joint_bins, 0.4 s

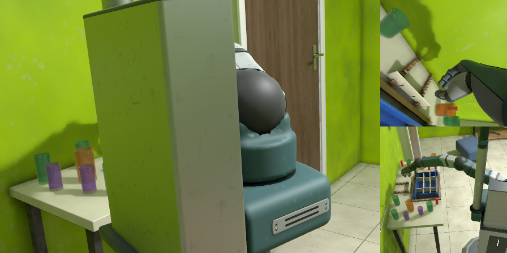R joints -77 64 45 21 -33, 250 800 147, 38 20 -90, -22 97 12, 13, tips 15 33 125, 21 60 126, 5 60 125. Torso joints 612. Base. Camera -342 -486 411, 51 83 -22, 84 -53 -8

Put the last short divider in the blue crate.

127 137 139 105 103 35 128 128 128 128 128 128 128 128 128 128 128 128 128
